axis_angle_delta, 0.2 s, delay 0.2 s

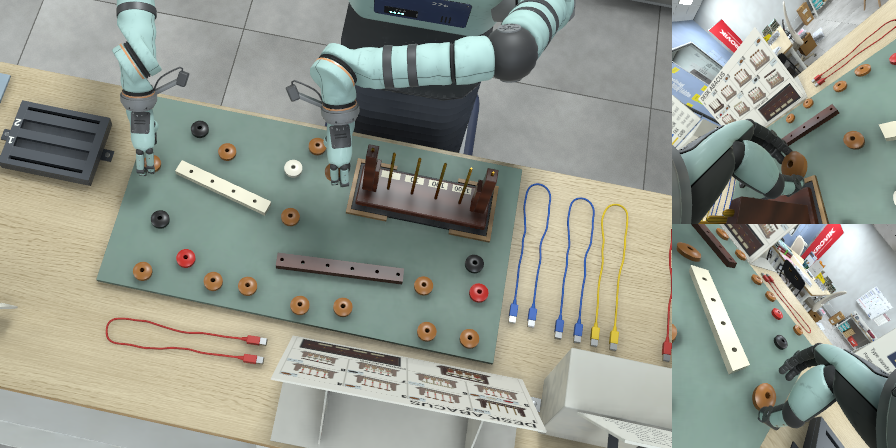R 524 -455 907, 0 0 -100, 99 14 0, 48, tips 13 9 104, 18 70 105, 3 70 105. L 529 -101 992, 0 0 -100, -94 -34 0, 26, tips 12 -19 105, 18 -58 106, 3 -57 105. Base. Camera 1327 0 2583, -40 -5 -92, -18 98 3

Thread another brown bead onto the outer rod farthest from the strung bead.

right position: 0.0 0.0 0.0; gripper: 4.9; thumb: 0.0 0.0 0.0; index: 0.0 0.0 0.0; middle: 0.0 0.0 0.0
left position: -1.2 6.6 6.6; rotation: 0.03 0.02 -1.00 9.5; gripper: 1.1; thumb: 0.2 -1.6 -0.4; index: -0.1 1.2 -0.4; middle: 0.0 0.3 -0.1
base: 0.0 0.0 0.0
